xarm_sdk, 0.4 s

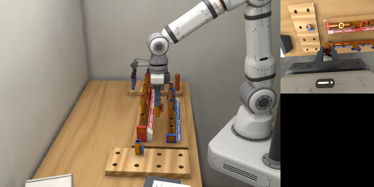R 352 261 206, 0 1 -100, 54 -84 -1, 23. Base. Camera -246 1136 749, 55 -71 -43, -80 -61 -2
arm.set_servo_cartesian([351.5, 261.1, 205.6, -179.6, -0.1, 32.9])
arm.set_gripper_position(176)
base.move(0.0, 0.0, 0.0)

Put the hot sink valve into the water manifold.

arm.set_servo_cartesian([438.6, 240.5, 212.2, -180.0, -0.2, 32.9])
arm.set_gripper_position(115)
base.move(-0.1, 0.0, 0.0)
